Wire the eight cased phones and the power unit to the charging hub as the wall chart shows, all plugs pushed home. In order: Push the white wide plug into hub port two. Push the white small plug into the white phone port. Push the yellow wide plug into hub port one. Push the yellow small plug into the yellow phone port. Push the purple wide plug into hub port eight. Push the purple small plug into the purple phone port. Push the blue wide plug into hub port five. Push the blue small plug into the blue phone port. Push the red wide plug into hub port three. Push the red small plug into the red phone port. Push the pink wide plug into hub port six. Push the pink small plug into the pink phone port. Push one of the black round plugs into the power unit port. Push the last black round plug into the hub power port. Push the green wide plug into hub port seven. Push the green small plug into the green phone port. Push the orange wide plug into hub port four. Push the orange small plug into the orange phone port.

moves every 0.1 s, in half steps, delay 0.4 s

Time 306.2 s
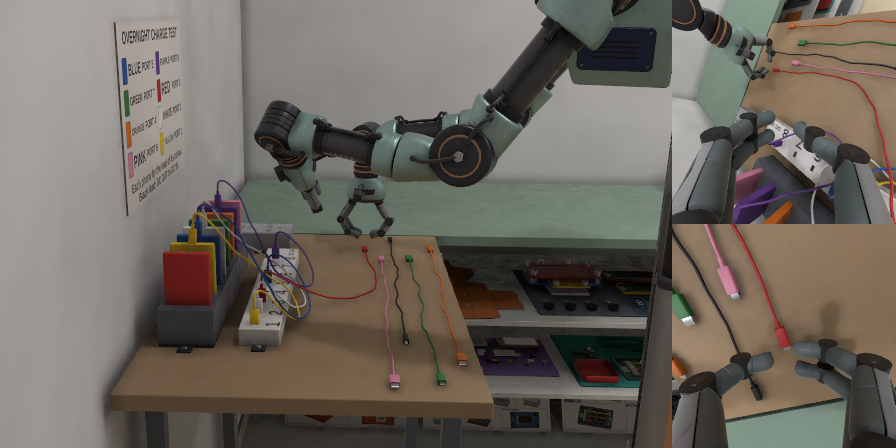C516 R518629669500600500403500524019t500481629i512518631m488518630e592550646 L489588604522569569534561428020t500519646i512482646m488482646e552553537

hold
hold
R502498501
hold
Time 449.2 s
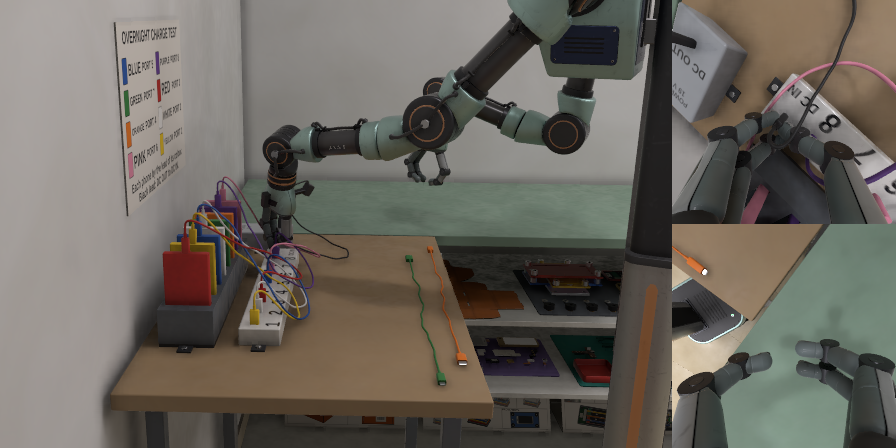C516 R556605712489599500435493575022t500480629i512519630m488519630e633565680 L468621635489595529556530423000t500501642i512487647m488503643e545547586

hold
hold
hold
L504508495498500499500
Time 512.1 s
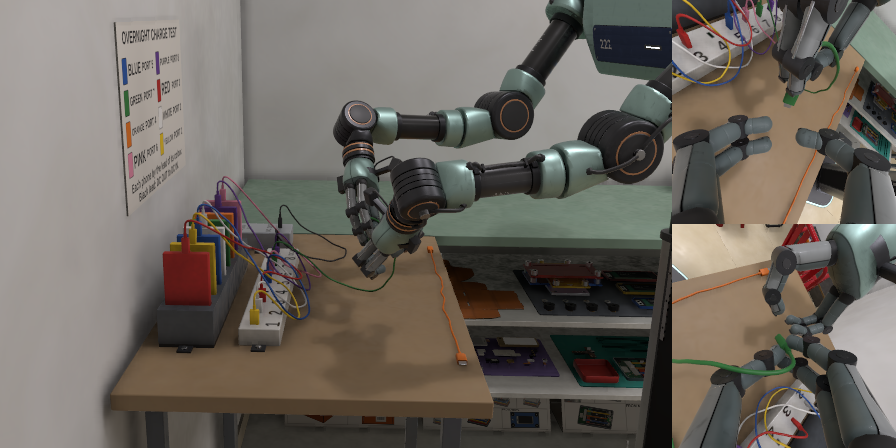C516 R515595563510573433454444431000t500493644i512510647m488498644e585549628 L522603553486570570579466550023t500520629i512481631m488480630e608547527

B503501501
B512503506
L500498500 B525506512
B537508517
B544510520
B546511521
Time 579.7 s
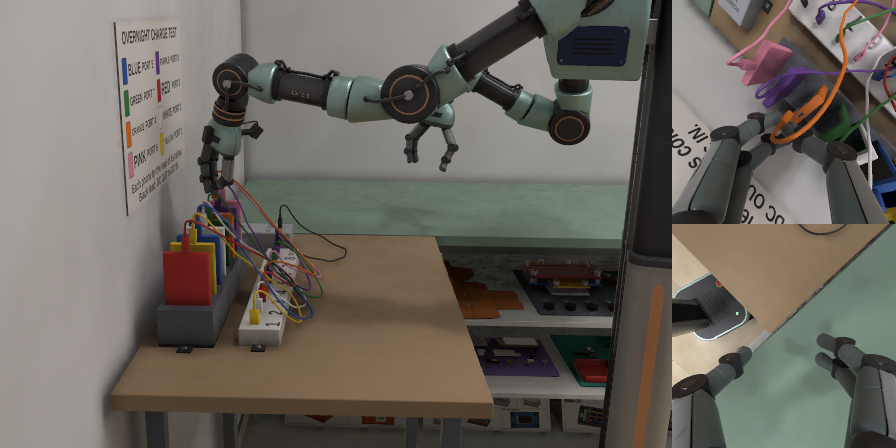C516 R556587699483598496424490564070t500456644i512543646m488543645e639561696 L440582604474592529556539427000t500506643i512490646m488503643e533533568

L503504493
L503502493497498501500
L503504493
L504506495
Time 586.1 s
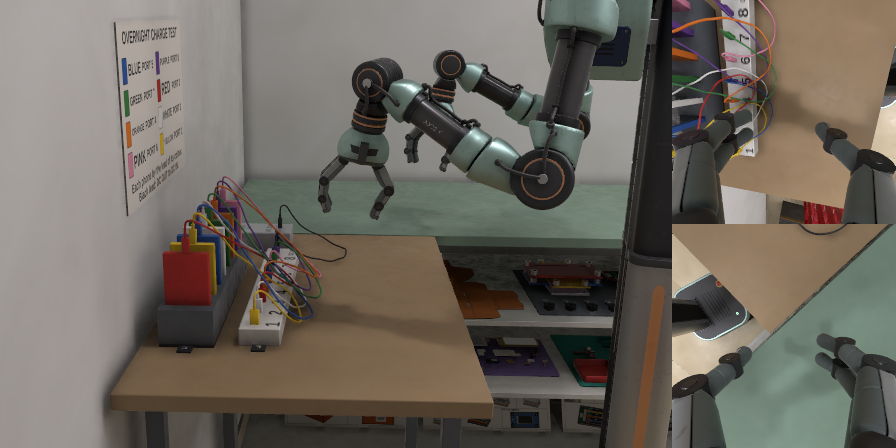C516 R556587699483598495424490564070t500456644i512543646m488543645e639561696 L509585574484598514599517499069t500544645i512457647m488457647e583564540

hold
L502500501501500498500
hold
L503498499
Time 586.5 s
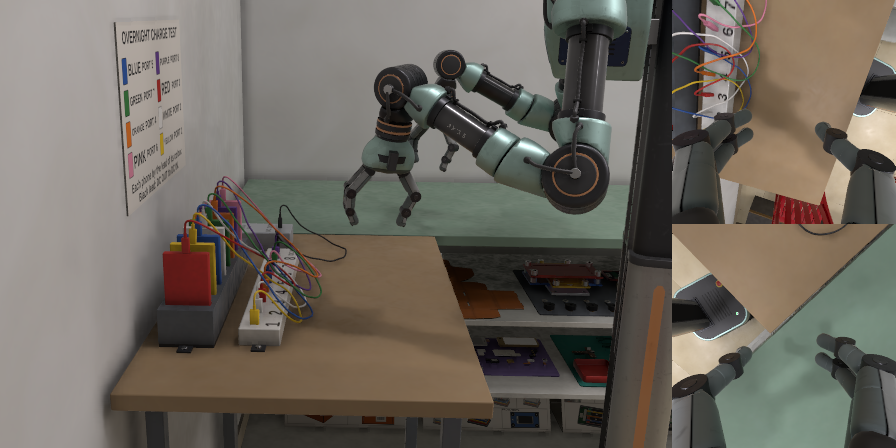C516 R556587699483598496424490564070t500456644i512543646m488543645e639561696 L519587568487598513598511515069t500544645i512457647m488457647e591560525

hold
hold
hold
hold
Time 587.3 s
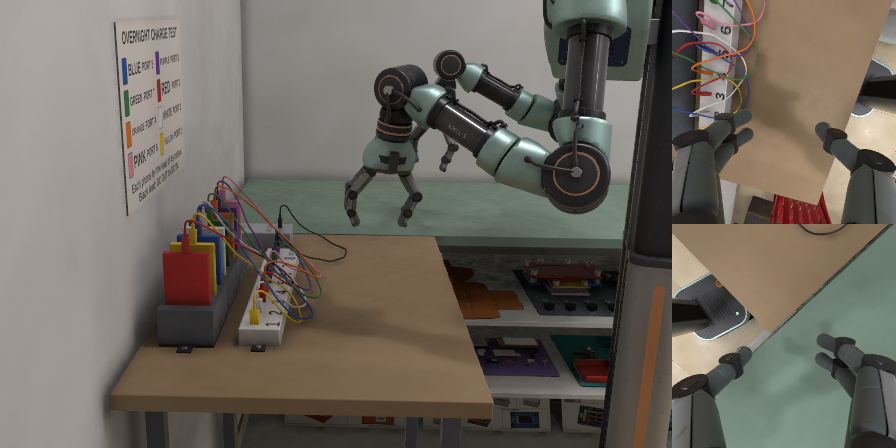C516 R556587699483598496424490564070t500456644i512543646m488543645e639561696 L520587568488598513598510515069t500544645i512457647m488457647e591560524

hold
hold
hold
hold
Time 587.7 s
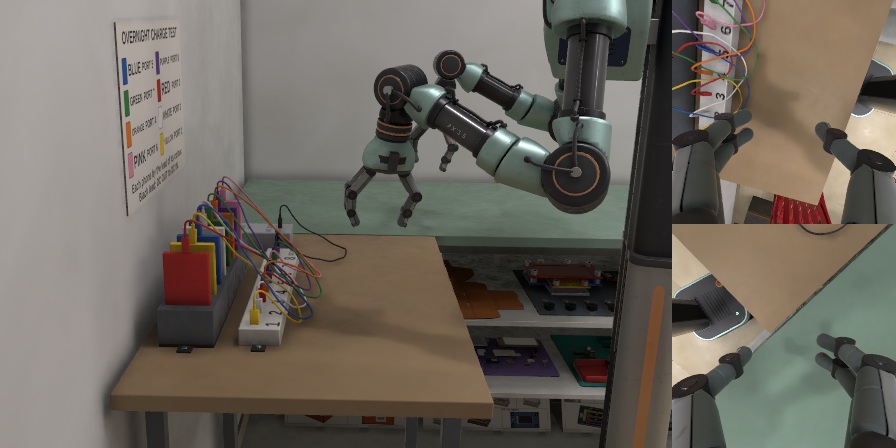C516 R556587699483598496424490564070t500456644i512543646m488543645e639561696 L519587568488598513598510515069t500544645i512457647m488457647e591560524

done
